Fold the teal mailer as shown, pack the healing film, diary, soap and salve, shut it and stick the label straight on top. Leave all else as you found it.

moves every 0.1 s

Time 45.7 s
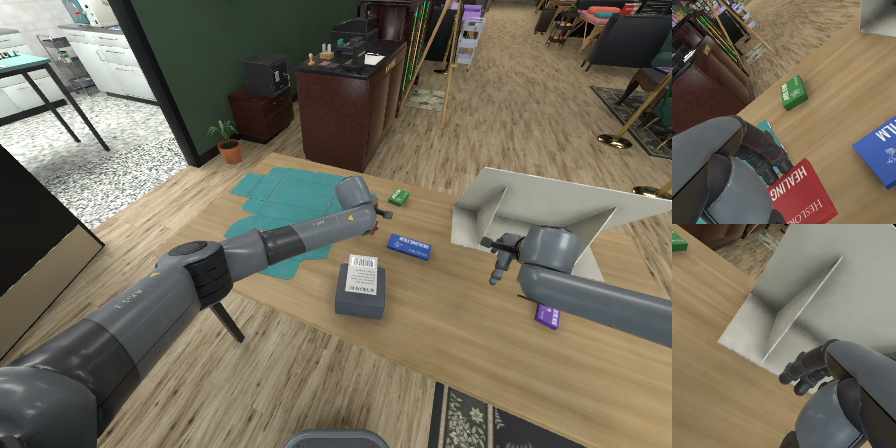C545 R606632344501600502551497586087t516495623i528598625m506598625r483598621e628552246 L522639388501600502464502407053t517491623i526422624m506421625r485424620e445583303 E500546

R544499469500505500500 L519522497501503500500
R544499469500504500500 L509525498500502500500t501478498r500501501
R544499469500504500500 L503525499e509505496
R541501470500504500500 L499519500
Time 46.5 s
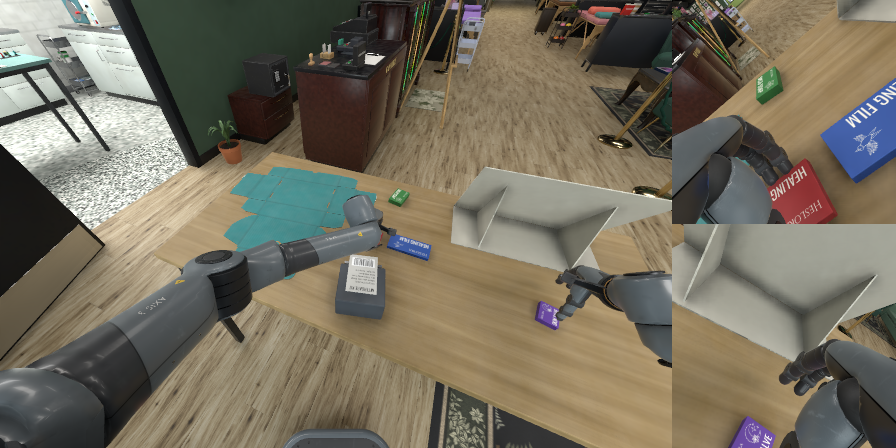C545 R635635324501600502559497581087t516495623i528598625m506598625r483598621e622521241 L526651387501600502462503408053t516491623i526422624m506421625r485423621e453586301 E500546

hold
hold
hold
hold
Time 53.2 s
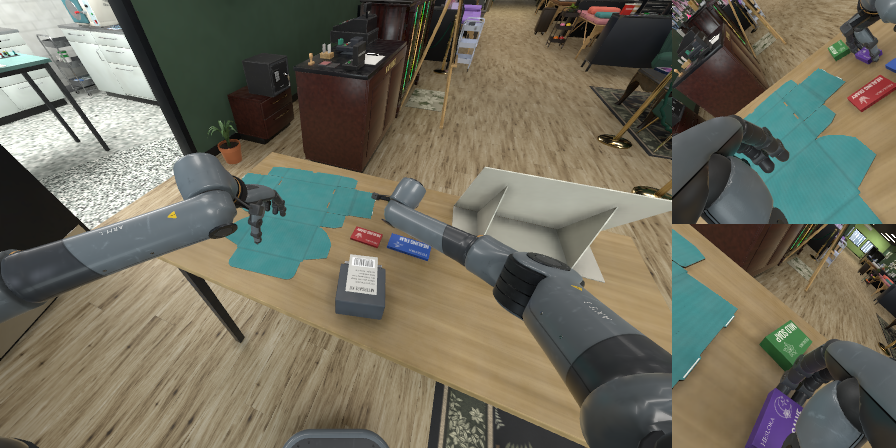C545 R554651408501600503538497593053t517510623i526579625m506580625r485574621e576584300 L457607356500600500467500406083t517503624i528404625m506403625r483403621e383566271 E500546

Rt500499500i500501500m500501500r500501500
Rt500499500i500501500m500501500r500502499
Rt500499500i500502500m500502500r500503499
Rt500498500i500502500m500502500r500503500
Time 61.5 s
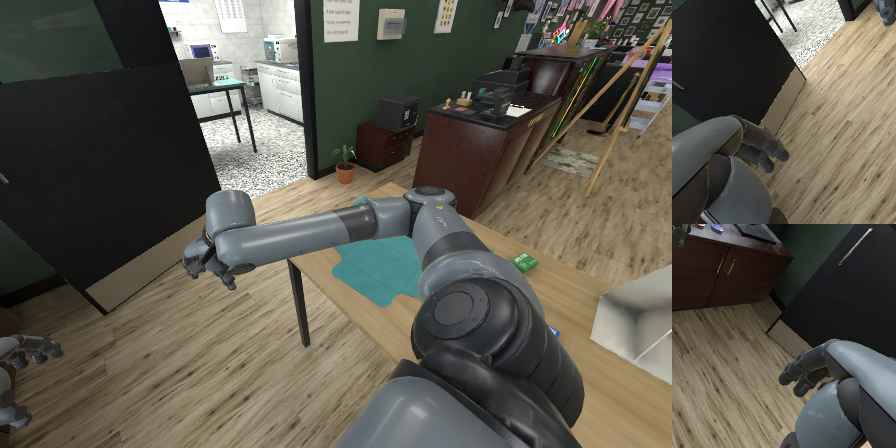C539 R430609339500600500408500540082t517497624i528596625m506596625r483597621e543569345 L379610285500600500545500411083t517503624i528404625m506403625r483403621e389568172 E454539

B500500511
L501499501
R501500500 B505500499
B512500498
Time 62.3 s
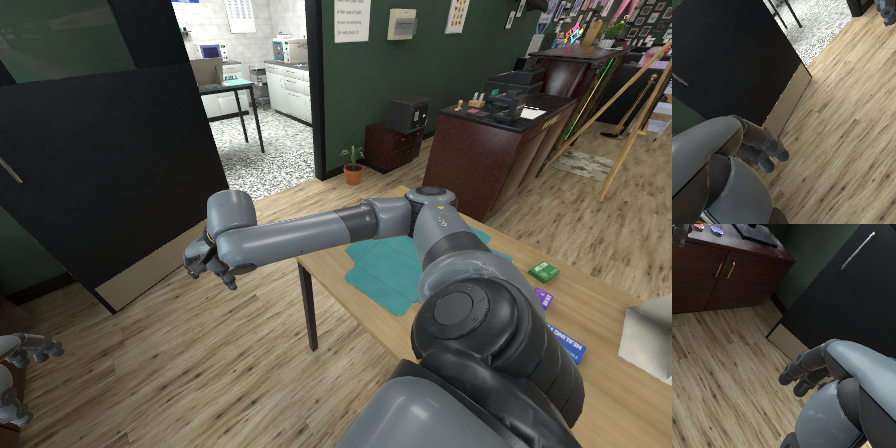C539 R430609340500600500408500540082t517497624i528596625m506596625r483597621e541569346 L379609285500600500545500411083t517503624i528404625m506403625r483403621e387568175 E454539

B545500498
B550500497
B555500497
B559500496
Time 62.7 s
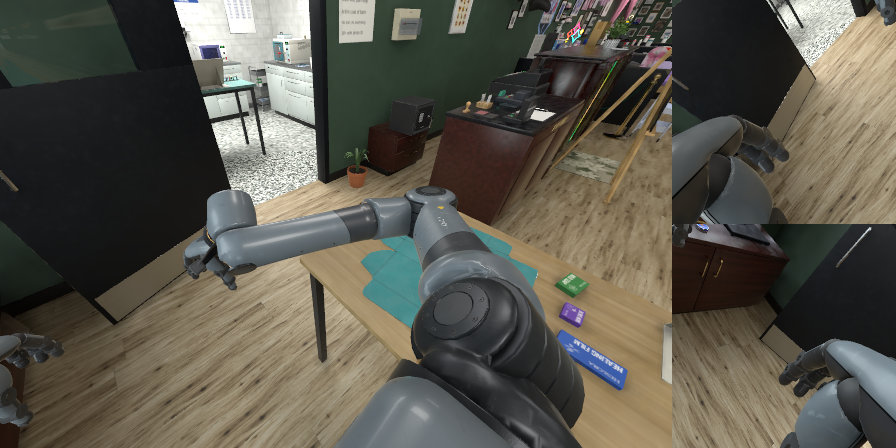C539 R430609340500600500408500540082t517497624i528596625m506596625r483597621e543569345 L379609285500600500545500411083t517503624i528404625m506403625r483403621e388568173 E454539

B563500496
B566499495
B568499495
B570500497
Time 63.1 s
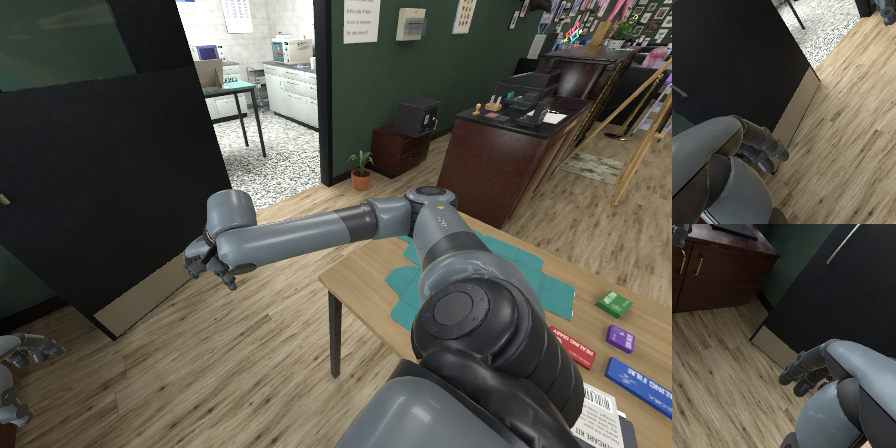C539 R430609340500600500408500540082t517497624i528596625m506596625r483597621e543569345 L379609285500600500545500411083t517503624i528404625m506403625r483403621e388568173 E454539

B572500498
B572500496
B571499495
B569500496
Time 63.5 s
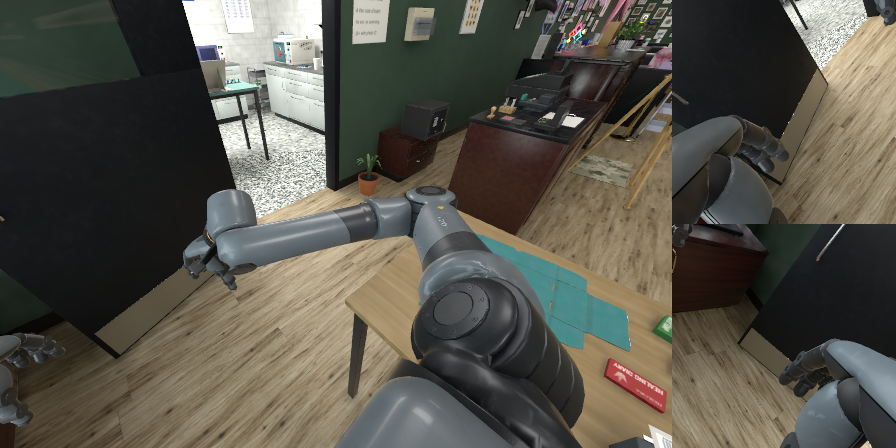C539 R431610340500600500408500540082t517497624i528596625m506596625r483597621e543569344 L379610285500600500545500411083t517503624i528404625m506403625r483403621e389568173 E454539

B568500497
B566500497
B563500495
B559500496
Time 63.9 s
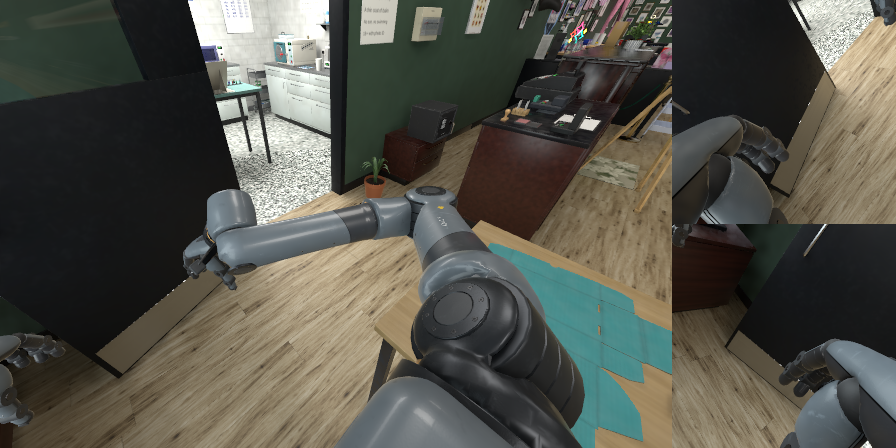C539 R431610339500600500408500540082t517497624i528596625m506596625r483597621e543569344 L379610285500600500545500411083t517503624i528404625m506403625r483403621e389568173 E454539

B554500496
B549500496
B544500497
B538500498
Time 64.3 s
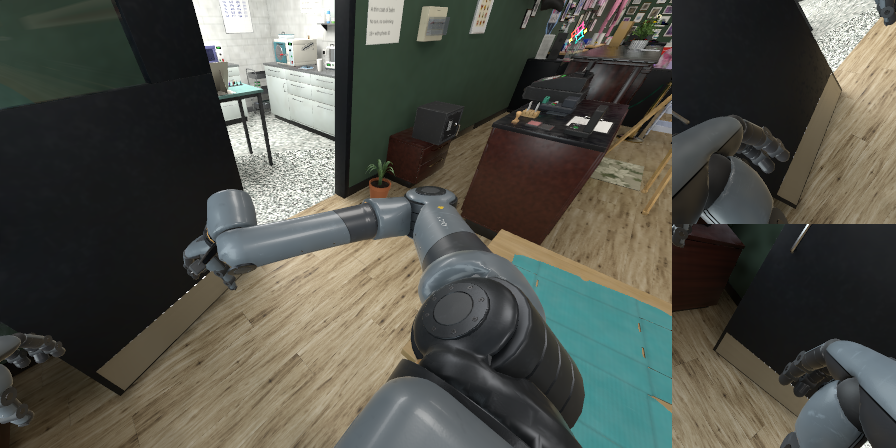C539 R431610339500600500408500540082t517497624i528596625m506596625r483597621e543569344 L379609285500600500545500411083t517503624i528404625m506403625r483403621e389568173 E454539

B532500498
B525500498
B518500499
B512500499
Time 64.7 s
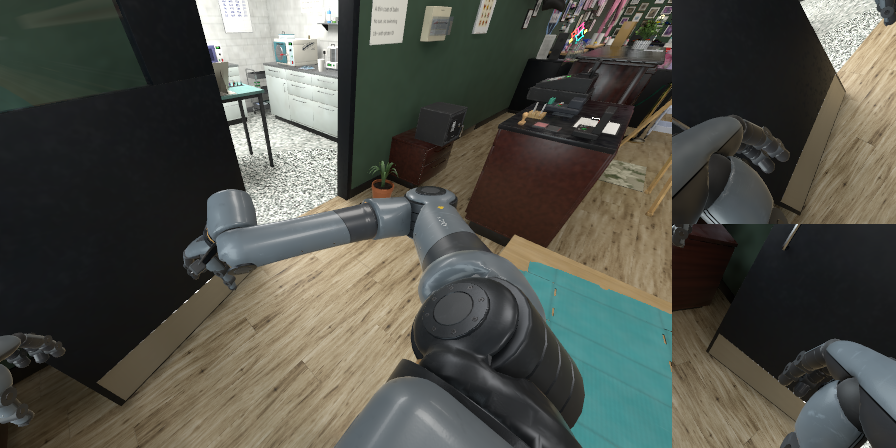C539 R431610339500600500408500540082t517497624i528596625m506596625r483597621e543569344 L379610285500600500545499411083t517503624i528404625m506403625r483403621e389568172 E454539

hold
B503500498
B505500495
B510500491
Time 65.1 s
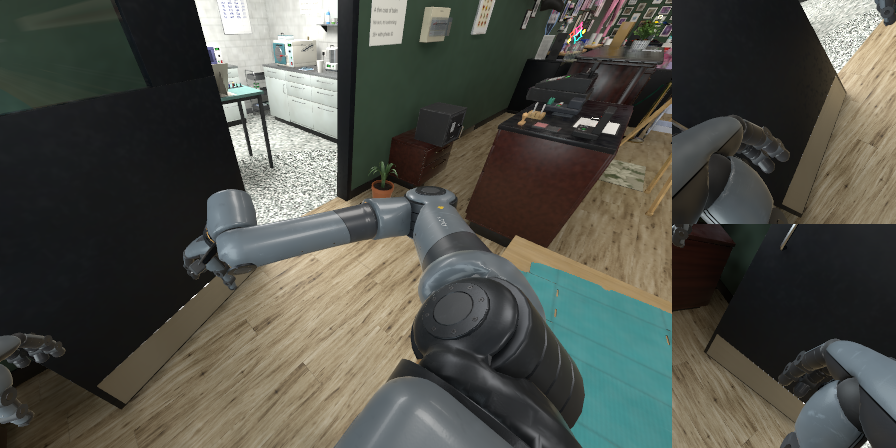C539 R430609340500600500408500540082t517497624i528596625m506596625r483597621e542569345 L379609285500600500545500411083t517503624i528404625m506403625r483403621e388568173 E454539

B515499487
B520499483
L499501501 B524499480
B528499478
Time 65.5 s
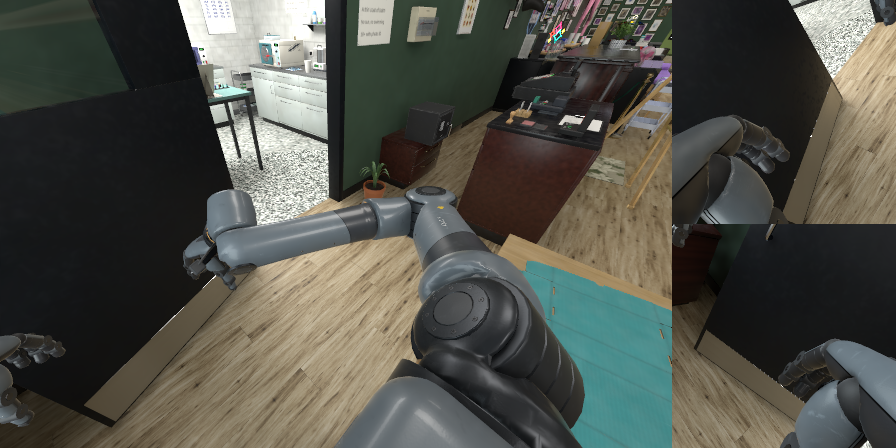C539 R430609340500600500408500540082t517497624i528596625m506596625r483597621e543569344 L379609285500600500545500411083t517503624i528404625m506403625r483403621e388568173 E454539

R501500500 L500500500 B532499474
R500500501 L500500501 B536499471
B540499467
L500501502 B544498464
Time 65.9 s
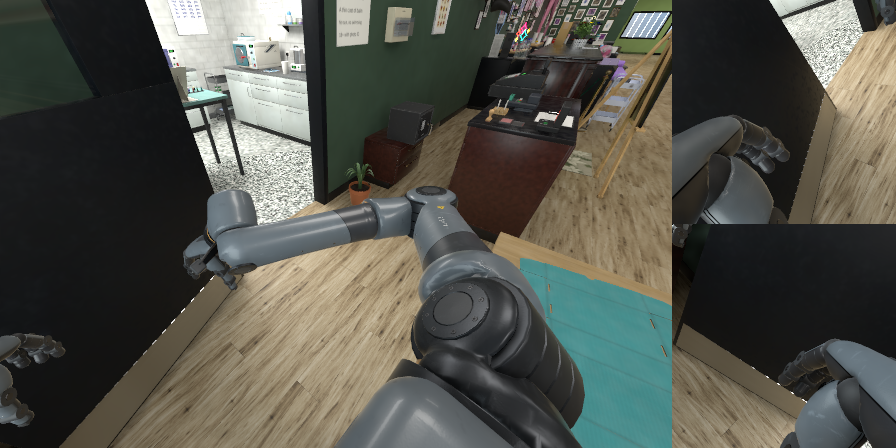C539 R430609340500600500408500540082t517497624i528596625m506596625r483597621e543569345 L379609285500600500545500411083t517503624i528404625m506403625r483403621e388568173 E454539

B547498460
R501500501 B550498458
R501500501 B553498457
B557497453
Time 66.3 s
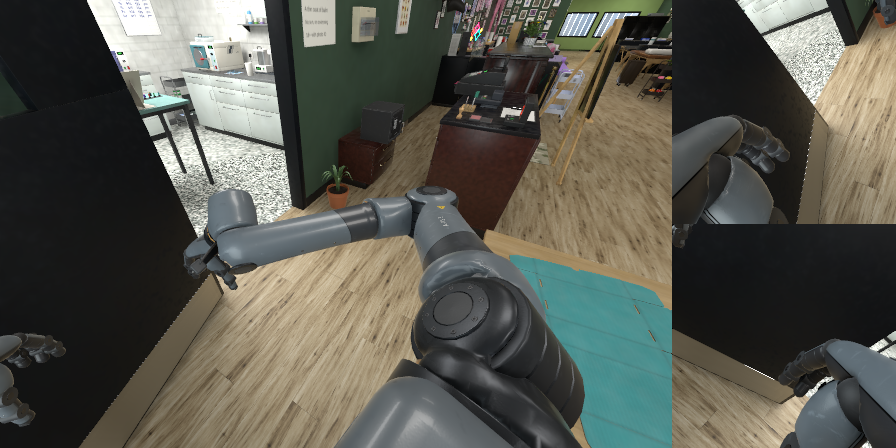C539 R431609340500600500408500540082t517497624i528596625m506596625r483597621e543569345 L379609285500600500545500411083t517503624i528404625m506403625r483403621e388568173 E454539

L500500501 B560497450
B562497449
B564497448
B566496445
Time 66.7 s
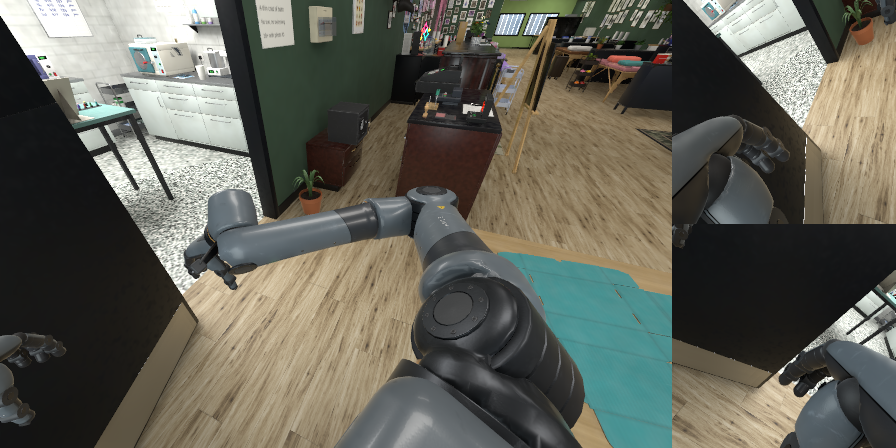C539 R431609340500600500408500540082t517497624i528596625m506596625r483597621e543569346 L379610285500600500545500411083t517503624i528404625m506403625r483403621e385568178 E454539

B568496443
B570496442
B572496442
B573495440
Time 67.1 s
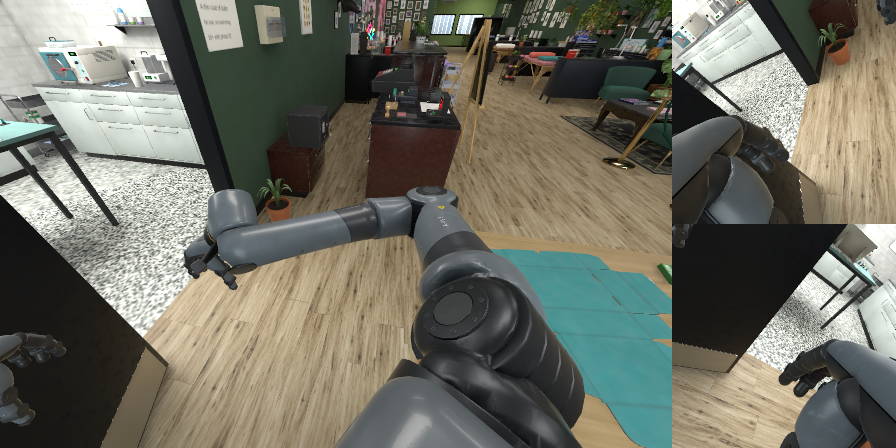C539 R431609340500600500408500540082t517497624i528596625m506596625r483597621e543569347 L379609286500600500545500411083t517503624i528404625m506403625r483403621e384568179 E454539

B573495440
B574495439
B574495441
B573495440
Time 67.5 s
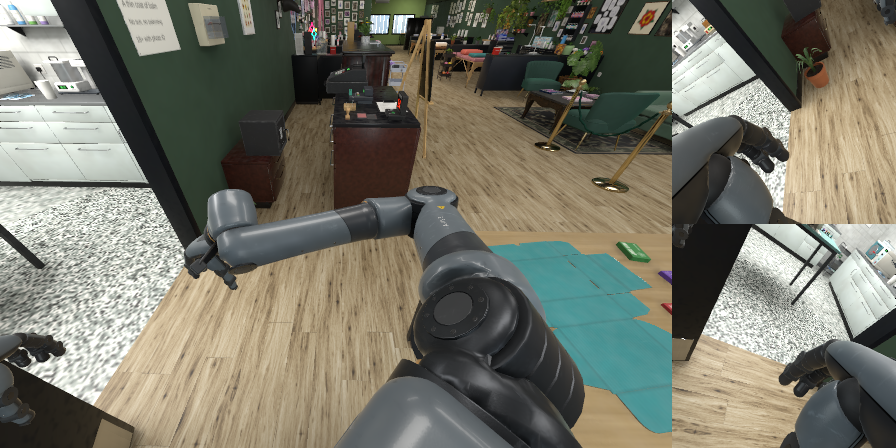C539 R431609340500600500408500540082t517497624i528596625m506596625r483597621e543569345 L379610286500600500545500411083t517503624i528404625m506403625r483403621e389568173 E454539

B573495440
B573495440
B573496442
B572496443
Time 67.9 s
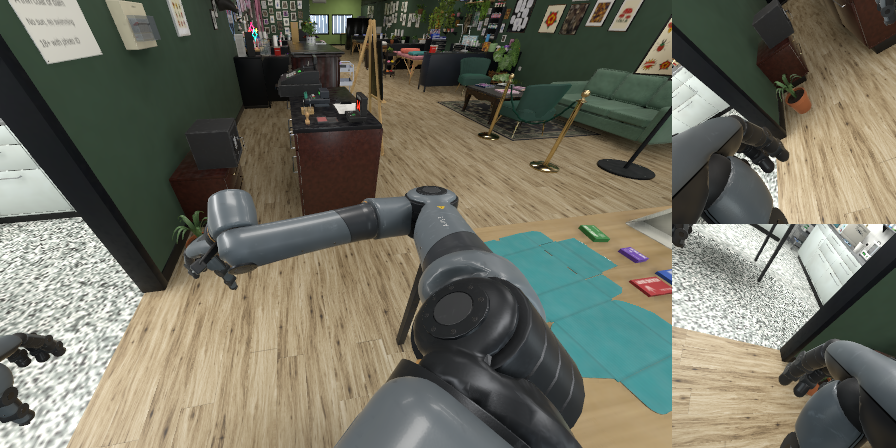C539 R431609340500600500408500540082t517497624i528596625m506596625r483597621e543569345 L379609286500600500545500411083t517503624i528404625m506403625r483403621e388568173 E454539

B570496443
B569496443
B567496447
B564497449
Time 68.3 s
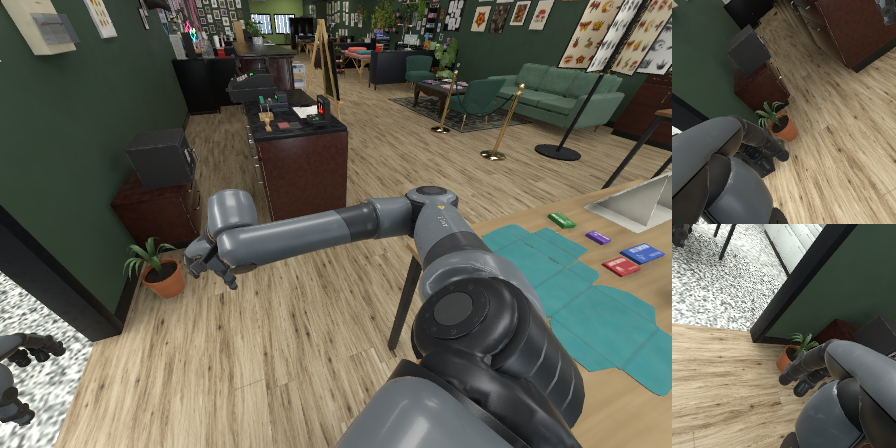C539 R431609340500600500408500540082t517497624i528596625m506596625r483597621e544569344 L379610285500600500545500411083t517503624i528404625m506403625r483403621e389568173 E454539

B562497451
B560497452
B557497454
B554497457
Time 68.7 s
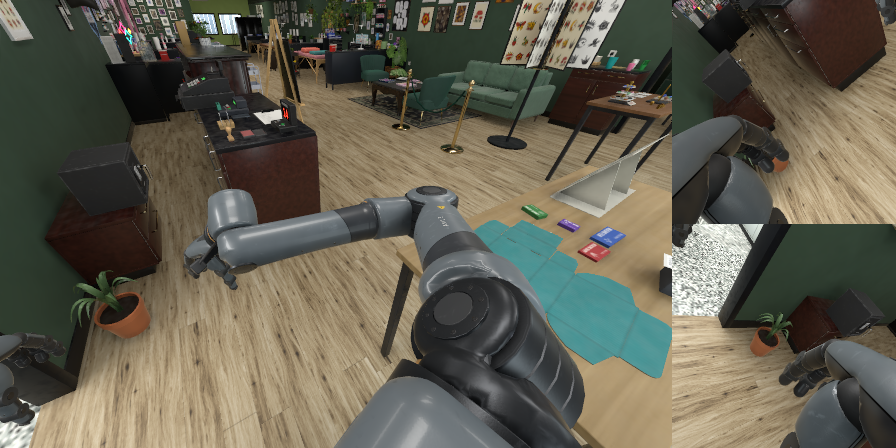C539 R431609340500600500408500540082t517497624i528596625m506596625r483597621e544569346 L379610286500600500545500411083t517503624i528404625m506403625r483403621e386568177 E454539

B551498461
B547498464
B544498467
B541499468
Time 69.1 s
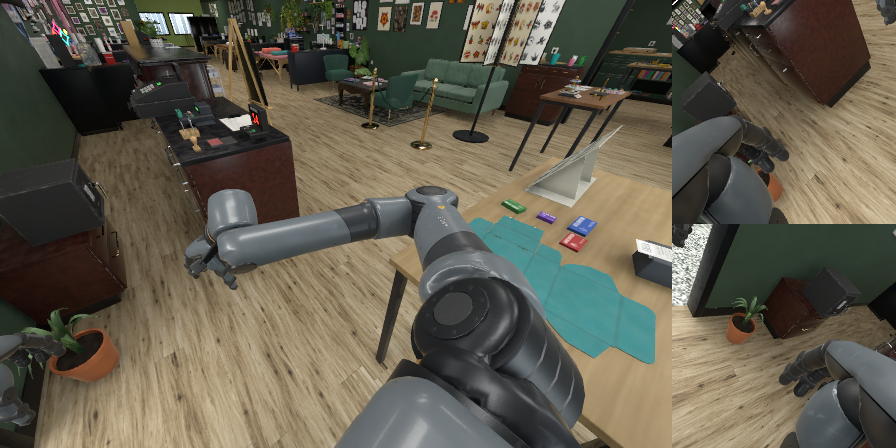C539 R431609340500600500408500540082t517497624i528596625m506596625r483597621e544569345 L379610285500600500545500411083t517503624i528404625m506403625r483403621e386568176 E454539

B537499473
B533499476
B529499478
L501499498 B524500483
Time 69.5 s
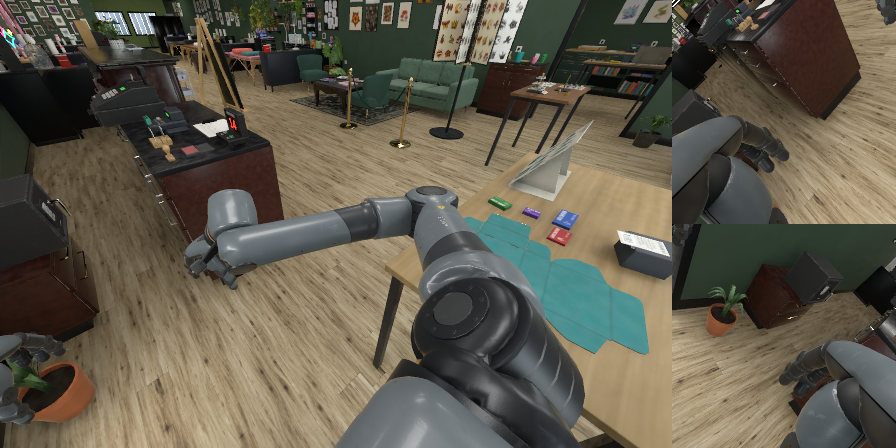C539 R431610340500600500408500540082t517497624i528596625m506596625r483597621e544569344 L379610285500600500545500411083t517503624i528404625m506403625r483403621e389568173 E454539

R500499498 L500499498 B520500487
L500499498 B516500489
B512500490
B507500493
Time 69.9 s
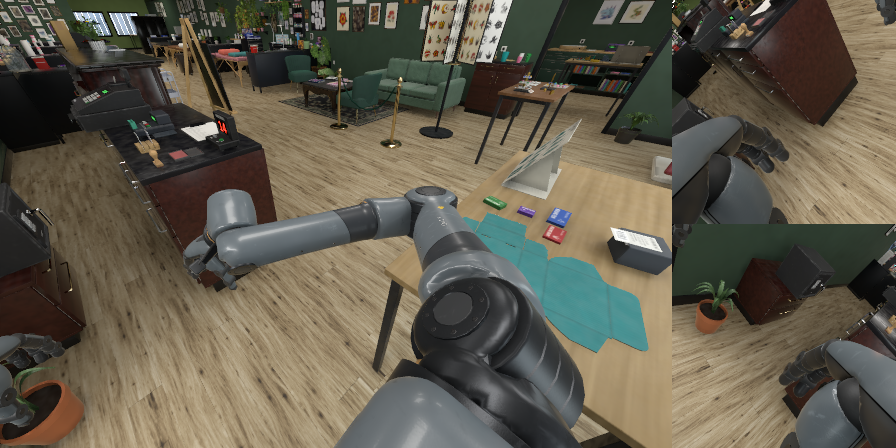C539 R431609339500600500408500540082t517497624i528596625m506596625r483597621e543569344 L379610285500600500545500411083t517503624i528404625m506403625r483403621e389568173 E454539

B503500496
B503500496
B506500493
B510500490
